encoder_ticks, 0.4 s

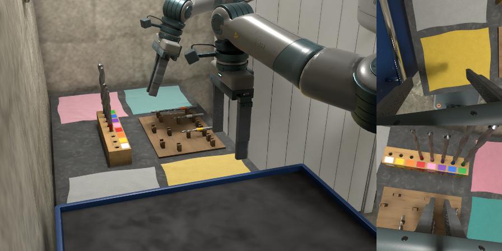R joints 66 31 -77 92 56 -77 45, 714 -143 929, 32 8 -94, 25 -97 0, 21. L joints 54 47 -60 115 69 -101 74, 531 263 954, 0 0 -100, 25 -97 0, 128. Torso joints 816. Camera 656 1120 1378, -4 -91 -41, -100 4 -1
2800,2404,1171,3094,2685,1177,2562,21,2660,2584,1366,3361,2831,896,2890,128,816

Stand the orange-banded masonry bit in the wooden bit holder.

2843,2376,1166,2932,2874,1042,2421,21,2660,2584,1366,3360,2831,897,2890,128,816
